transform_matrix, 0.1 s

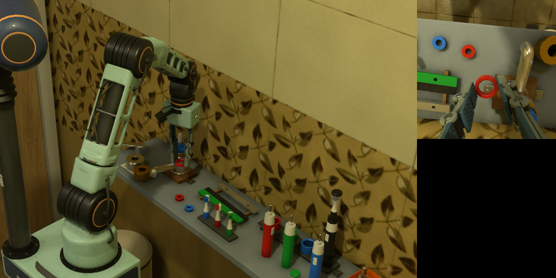R 480 143 115, 0 0 -100, -26 97 0, 33. Base. Camera -740 -1078 1181, 64 58 -50, 69 -73 3
matrix: -0.967 -0.256 0.004 0.480 -0.256 0.967 0.004 0.143 -0.005 0.003 -1.000 0.115; gripper: 0.033
base: 0.000 0.000 0.000

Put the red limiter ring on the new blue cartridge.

matrix: -0.994 -0.106 -0.006 0.491 -0.106 0.994 0.002 0.154 0.006 0.003 -1.000 0.163; gripper: 0.020
